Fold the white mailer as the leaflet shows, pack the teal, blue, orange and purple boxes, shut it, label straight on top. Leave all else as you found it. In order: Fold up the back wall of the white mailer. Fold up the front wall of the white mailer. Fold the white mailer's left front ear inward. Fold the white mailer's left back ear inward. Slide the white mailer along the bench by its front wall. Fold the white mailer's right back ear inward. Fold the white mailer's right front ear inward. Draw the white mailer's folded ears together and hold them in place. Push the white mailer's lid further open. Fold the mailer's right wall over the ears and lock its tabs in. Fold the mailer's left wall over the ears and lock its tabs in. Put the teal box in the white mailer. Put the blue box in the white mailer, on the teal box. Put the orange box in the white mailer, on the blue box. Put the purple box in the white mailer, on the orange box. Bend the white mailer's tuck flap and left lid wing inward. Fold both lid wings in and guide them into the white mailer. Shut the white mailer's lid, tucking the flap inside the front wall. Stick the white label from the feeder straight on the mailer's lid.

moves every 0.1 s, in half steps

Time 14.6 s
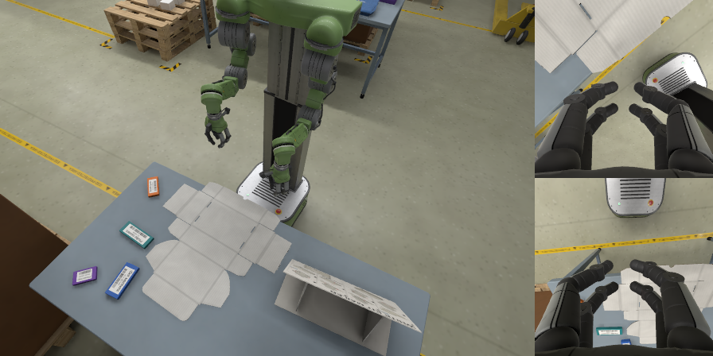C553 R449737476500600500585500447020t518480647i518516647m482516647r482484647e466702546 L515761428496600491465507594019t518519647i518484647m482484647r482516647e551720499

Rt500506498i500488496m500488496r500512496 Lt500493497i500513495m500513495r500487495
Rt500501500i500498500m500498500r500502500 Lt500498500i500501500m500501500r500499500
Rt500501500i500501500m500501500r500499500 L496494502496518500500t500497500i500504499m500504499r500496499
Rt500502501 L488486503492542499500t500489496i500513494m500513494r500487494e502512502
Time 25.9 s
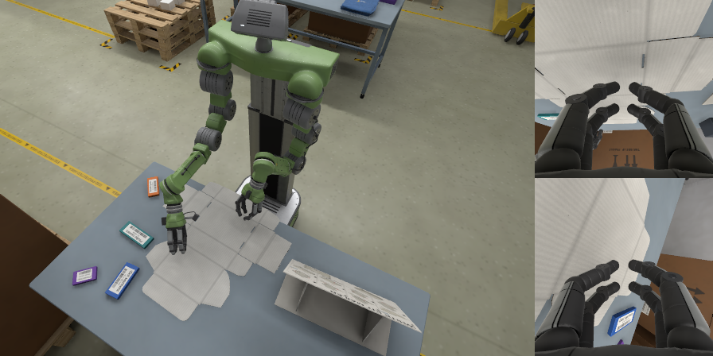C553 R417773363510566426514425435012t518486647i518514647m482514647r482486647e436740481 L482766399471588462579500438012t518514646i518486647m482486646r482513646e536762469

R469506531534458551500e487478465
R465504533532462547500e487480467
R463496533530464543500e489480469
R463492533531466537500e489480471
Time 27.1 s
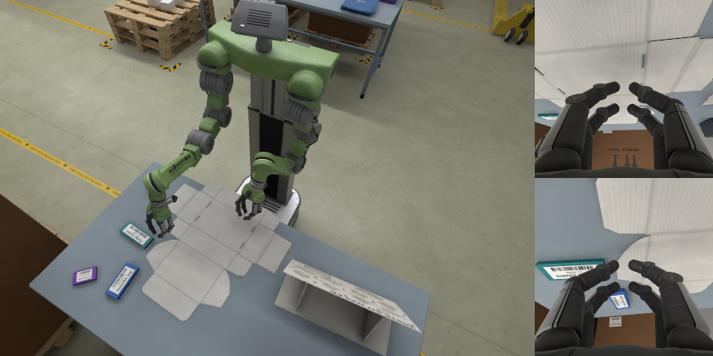C553 R395769381485595472585497448012t518486647i518514647m482514647r482486647e431730469 L482766400471588462579500438012t518514646i518486647m482486646r482513646e536762469

R495494508506496505500e496496496
Re498498498
R500500502500500500500
hold
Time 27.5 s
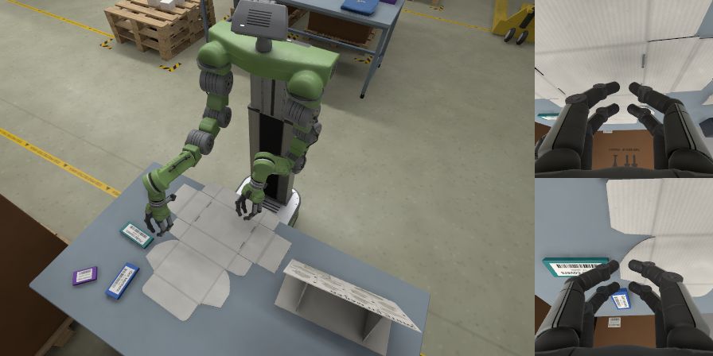C553 R395769382484595474586500449012t518486647i518514647m482514647r482486647e431730468 L482766400471588462579500438012t518514646i518486647m482486646r482513646e536762469

hold
L486502453502496496500
L471504403507494495500
L466502383509494495500
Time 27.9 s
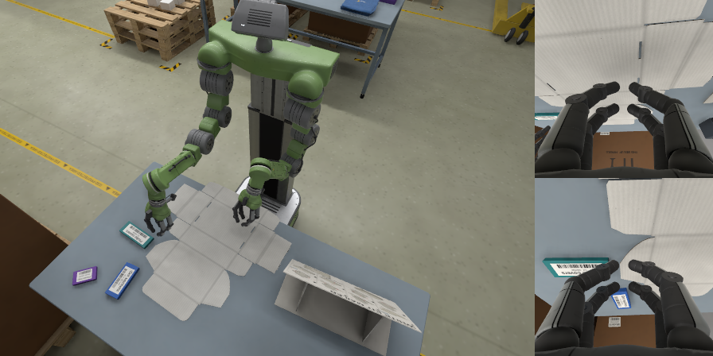C553 R395769382484595473586500449012t518486647i518514647m482514647r482486647e431730468 L480767393473589463580499440012t518514646i518486647m482486646r482513646e529760460

L470502383507492495500
L478500384507492495500
L484500384507492495500
L490500385504492496500
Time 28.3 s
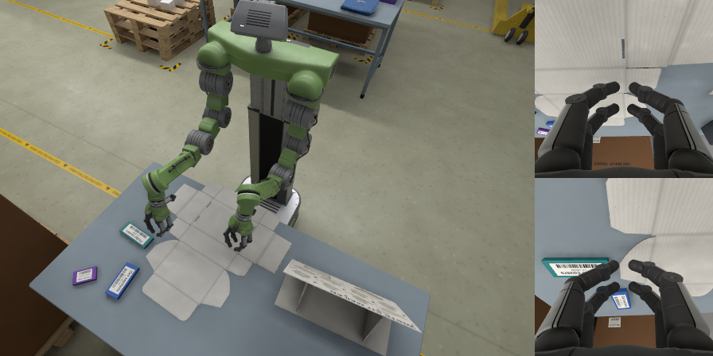C553 R394769382484595473586500449012t518486647i518514647m482514647r482486647e431730468 L473768364480593469583500444012t518514646i518486647m482486646r482513646e518753438

R502498502 L492500383504492496500
L497500381506492497500
L502498388504494496500
L504498432500496498500
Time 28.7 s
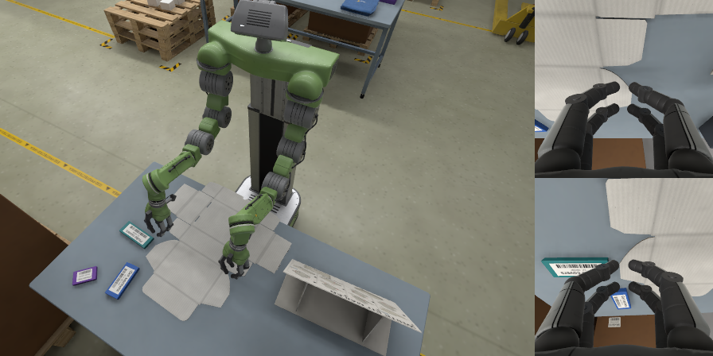C553 R395769382484595473586500449012t518486647i518514647m482514647r482486647e431730468 L472769338484595474586500448012t518514646i518486647m482486646r482513646e512741418

L502496480
L502496502
R502496504
R500504502 L500504502
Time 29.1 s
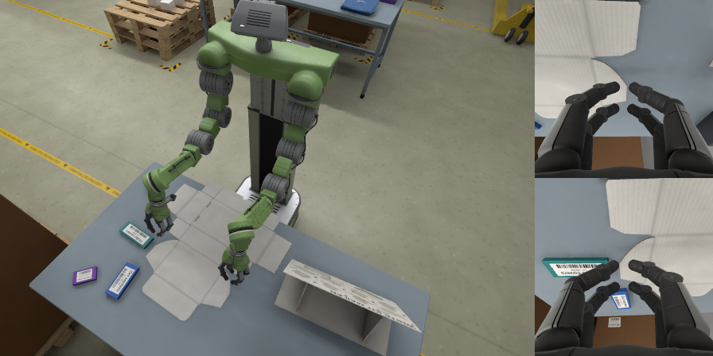C553 R395769382484595473586500449012t518486647i518514647m482514647r482486647e431730468 L473769335484595473586500449012t518514646i518486647m482486646r482513646e512740417

R500534500 L498534500500500500500
R500564500 L496564500
R498568502 L496568502
R500554502 L496556504
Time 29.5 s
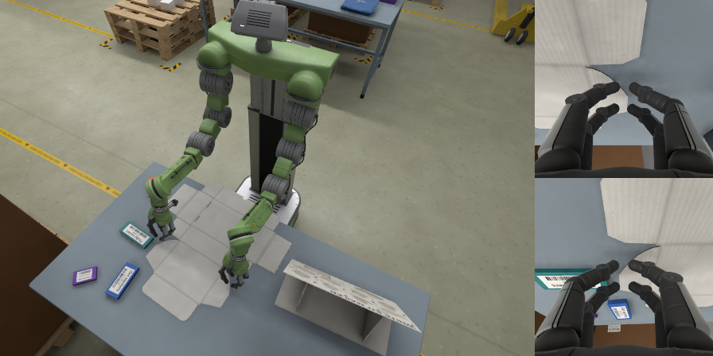C553 R395778382485595474586500449012t518486647i518514647m482514647r482486647e431734469 L472778335485595474586500449012t518514646i518486647m482486646r482513646e512743419

R500538502 L498540504
R502528504 L500526504
L500512502
R502504502 L500506502500502500500
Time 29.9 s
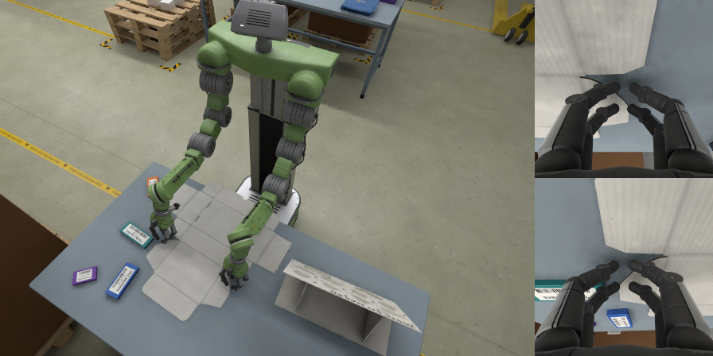C553 R394786382484595473586500449012t518486647i518514646m482514647r482486647e431737470 L471786335484595473586500449011t518514646i518487646m482486646r482513646e513745420

hold
hold
Lt500500501
Rt500499500 L500508504i500498501
R502506502 L499508506
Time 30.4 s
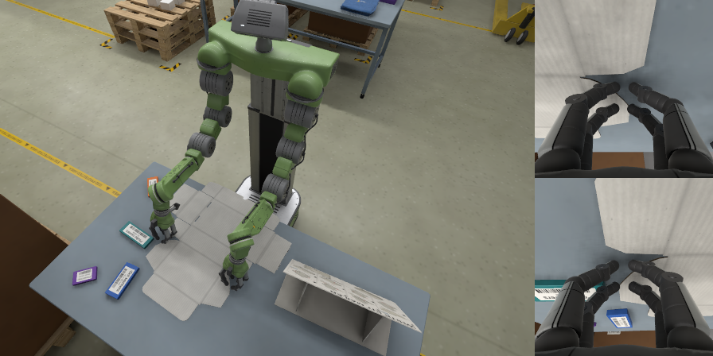C553 R395786382484595473586500449012t518486646i518514646m482514647r482486647e431737470 L471786335484595473586500448011t518514647i518487646m482486646r482513646e513745420

R502506504 L495510510
R503506508i500500501 L493512515
R505506512 L492512521i500498501
R509506515 L494512526502498502500
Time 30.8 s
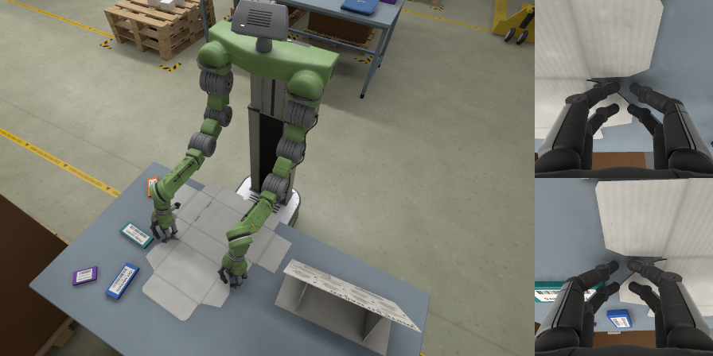C553 R395786383484595473586500449011t518486646i518513646m482514647r482486647e432737471 L470786338485595473586499448012t518515647i518487646m482486646r482513646e513746421

R511506517 L499512528t501498500
R512506519i500502501 L505512531502498500500
R514506521500498500500t501500501 L511512531502498500500i500497501
R516508524i500503501 L517512534
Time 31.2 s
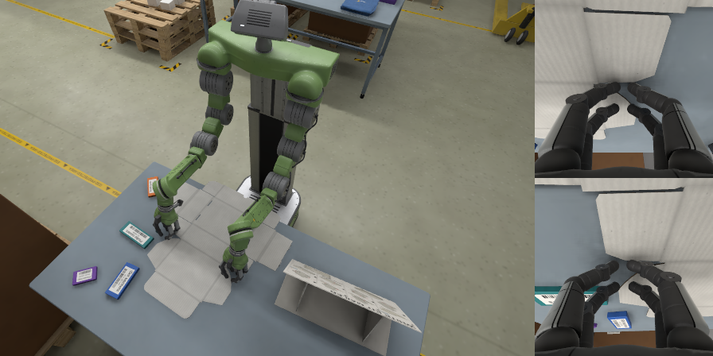C553 R398786387484595472586500450010t518487646i518512646m482514647r482486647e434739475 L471786343484595473586500450009t518512646i518487646m482486646r482513646e514749425

R518508526502496500500t501499501i500504501 L521510534502498500500t501501500
R520508528 L523510534502496500500
R518506526 L523510532t501503500
R518508526500498498500i500504502 L521510532t501503501i500496502
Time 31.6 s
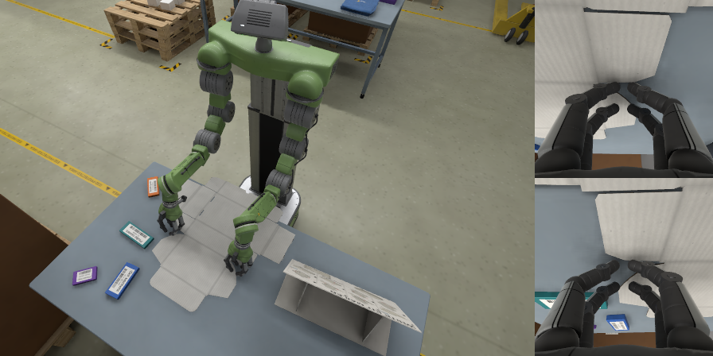C553 R401786391484595473587500451011t519487647i518514646m482514647r482486647e436741479 L475786349484595472587500451010t519513646i518487646m482486646r482513646e517753431

R518508526t501498501 L521510532502498498500t501503501
R518508526502498500500 L523510532502496498500i500495502
R518508526502498500500t501498501 L523510532
R516508526 L521512530t500503501
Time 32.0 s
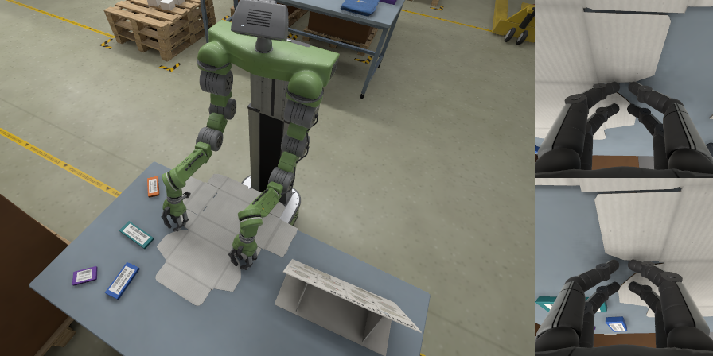C553 R404785396485595472588500452012t519486647i518514647m482514647r482486647e438742484 L479786355485595472588500453011t519513646i518486646m482486646r482513646e520755436

R511508517500498498500t500498500i500503501 L514512521502498500500
Li500496502
hold
R502508502502500500500
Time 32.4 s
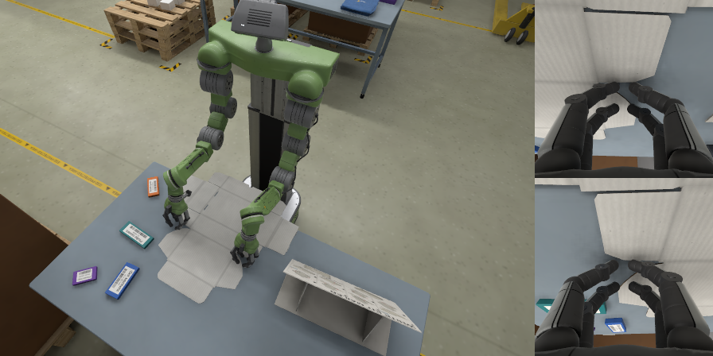C553 R405786397486595472588499453012t519486646i518514647m482514647r482486647e439743486 L481786357485595473589501454012t518514646i518486646m482486646r482513646e521756438

R498506504 L504508504500500498500
R485492507506500499500 L505498509
R467476509512500495500 L505486514500502498500t500502501
R453466510513502489500t500501500i500499500 L501472534t500500501
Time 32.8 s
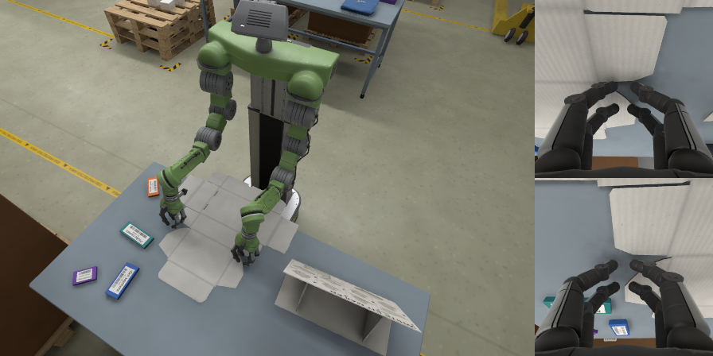C553 R402784398487596477588500453016t519485647i518516648m482514647r482486647e437740483 L481785358486595473588500453017t519516647i518483648m482486646r482513646e521756439

R451464514513506485500i500498499 L499466558502500498500t500498500i500499500
R457472512512510479500 L501472582i500502499
R467484507508514475500 L501482597504500496500i500503498
R478492502504520472500 L505494605508500497500i500503499
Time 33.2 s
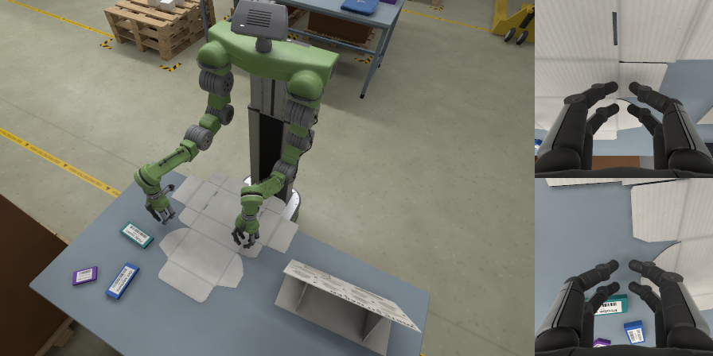C553 R393778400501599485584491447013t519486647i518515647m482514647r482486647e428732476 L481779375487596474588499453014t519514647i518484647m482486646r482513646e524756449

R486496497502522472500i500499500 L506500607508500497500
R488500497501522470500 L506504607508500497500
R488500499501522470500 L506506607510500495500
R490500499501522472500 L506506607510500495500
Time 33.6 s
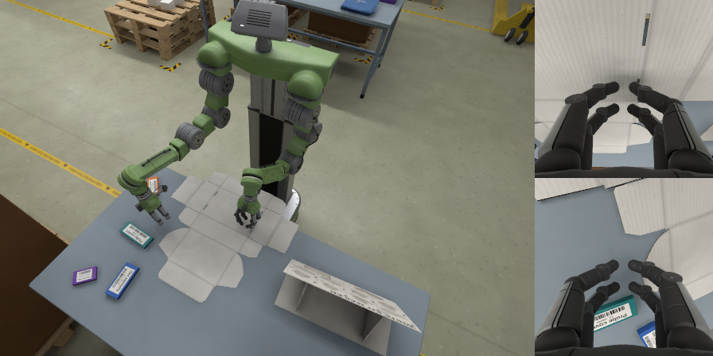C553 R390778400523596485568473432012t519486647i518514647m482514647r482486647e420726473 L483780400490597480589499454013t519514647i518486647m482486646r482513646e531756463

R490500497499522472500e482492494 L506504607508500497500e549472559
R488500497499522470500e465482491 L506504609508502497500e531480535
R488500499501522470500e463478491 L508504609510502497500
R490502499501522470500 L508508607508500497500
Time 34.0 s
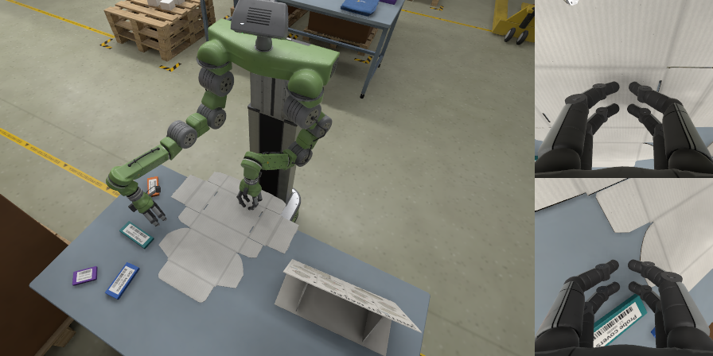C553 R388779399541589480548460422012t519486647i518514647m482514647r482486647e413722471 L484780424493599485588499453013t519514647i518486647m482486646r482513646e542754474

R490500497501522472500e466500497 L506504607508500497500
R488500499501522472500e468512499 L507504599510500497500
R488500499499522470500e468510501 L506504585508500497500
R490500499499524470500e470510501 L504504563506500497500
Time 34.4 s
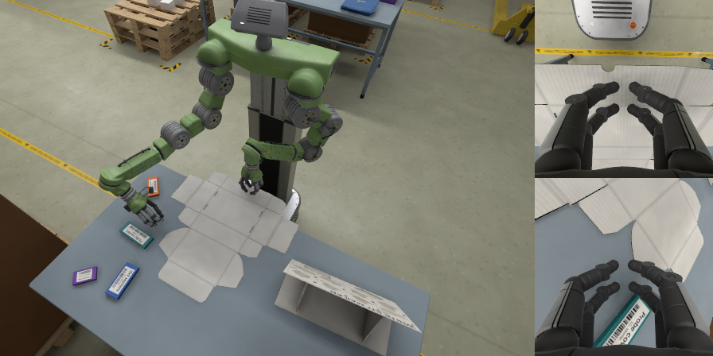C553 R386779398556578472524452416012t519486647i518514647m482514647r482486647e405722470 L485781443495599489588499453013t519514647i518486647m482486646r482513646e554749477

R490502499501524472500e474510504 L502502540
R490502499501522472500e474514504 L502500520e512484501
R490500499501522470500e474512504 Le506486503
R490500499501522470500e475506506 L502500502502500500500
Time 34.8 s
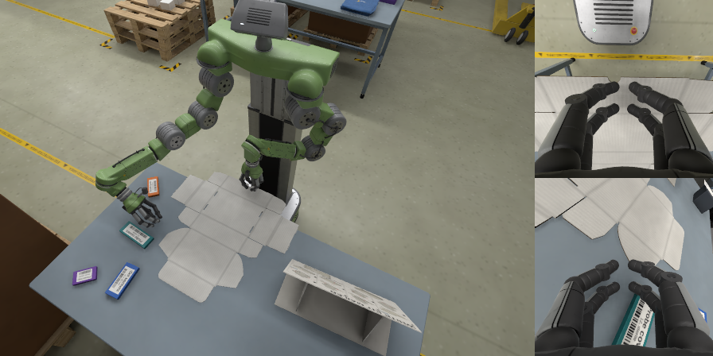C553 R384779397567564462499450413012t519486647i518514647m482514647r482486647e400725471 L486782447496599490588499453013t519514647i518486647m482486646r482513646e557746477

R492502499501522472500e479510508
R492500499499522472500e483510509
R492502499499522470500
R490500499501524470500
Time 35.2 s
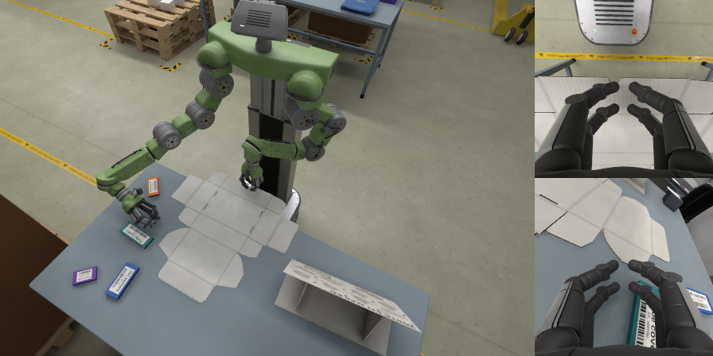C553 R382779396572548451473454416012t519486647i518514647m482514647r482486647e395726473 L486782447496600491588499453013t519514647i518486647m482486646r482513646e556746477

R492502499501522472500
R494502499501522472500
R494500499501522472500
R498500500502514482500
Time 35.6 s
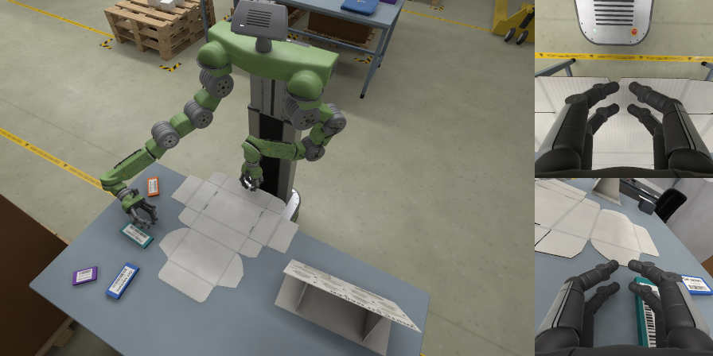C553 R380779395572534439451463421012t519486647i518514647m482514647r482486647e393727475 L486782447496600491588499453013t519514647i518486647m482486646r482513646e556746477

hold
R502498500
hold
R502498502
L502502500
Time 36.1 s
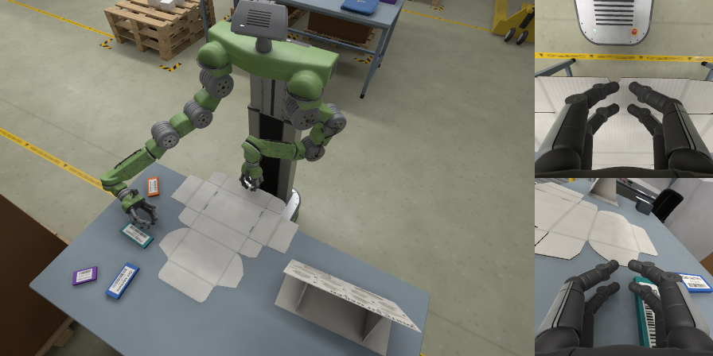C553 R380779395572533439450463421012t519486647i518514647m482514647r482486647e392727475 L486782447496600491588499453013t519514647i518486647m482486646r482513646e556746477

L498516500
L494530501
L496534500
R504498500 L498528498500498502500
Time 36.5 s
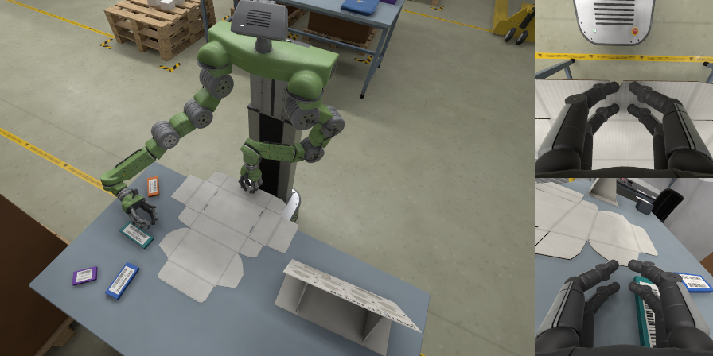C553 R380779395572533439450463421012t519486647i518514647m482514647r482486647e392727475 L484787447496600491588499453012t519514647i518486647m482486646r482513646e556749477

R508500499500502500500 L498524498
R514504495502504496500e514516503 L500524498
R523508490505506494500e522532504 L500524496e500508502
R532510483507506493500e516520503 L500522496e500512502
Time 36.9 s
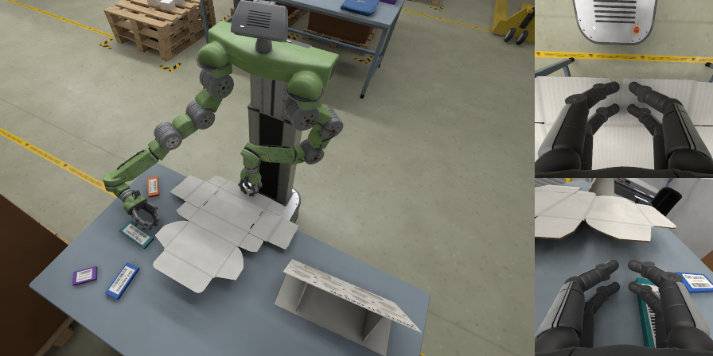C553 R382780394571533438448466422012t519486647i518514647m482514647r482486647e395731476 L484792446495599491589500454012t519514647i518486647m482486646r482513646e556752477

R542510480507508493500 L500518498r500501501
R548508476507508493500 L500514498
R552506477
R555502473502502498500 L502504500
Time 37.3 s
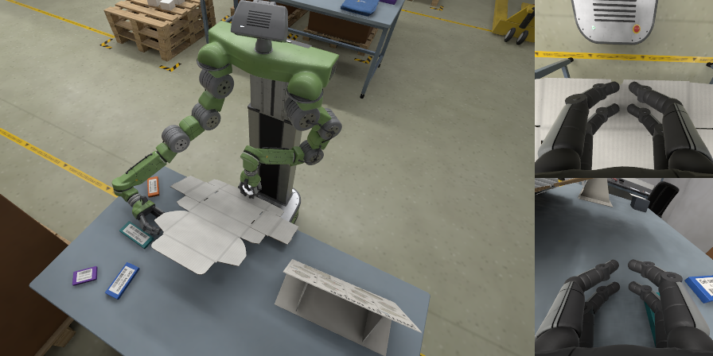C553 R392782389570533436443472423012t519486647i518514647m482514647r482486647e403734476 L484795445495599491589500454012t519514647i518486647m482486646r482513647e556754477

R557502473 Lr500502501
R557500473500502498500 Lr500502501
R557500473 Lr500502500
R557500473
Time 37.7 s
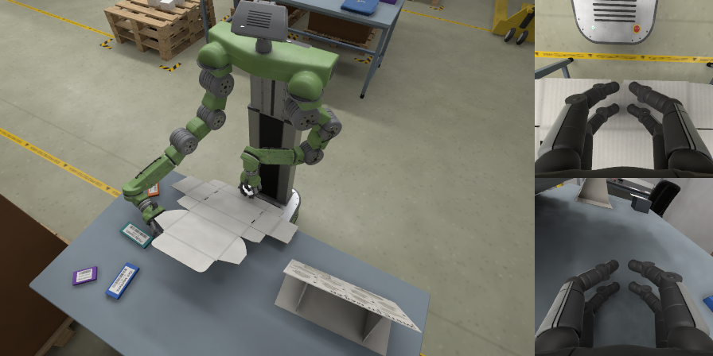C553 R404783382569533436441473423012t519486647i518514647m482514647r482486647e411738476 L484795445495599491589500454012t519514647i518486647m482486646r482513647e556754477

R559500471500500498500 Lr500503500
R554500475
R533500485
hold
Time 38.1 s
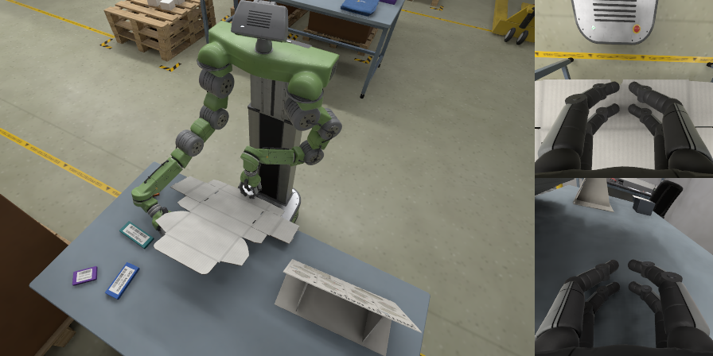C553 R414783377569532436441474423012t519486647i518514647m482514647r482486647e416740475 L484795445495599491589500454012t519514647i518486647m482486646r482515646e556754477

Re507536511
Re509536511
Re509536511 Lr500500501
Re509536511
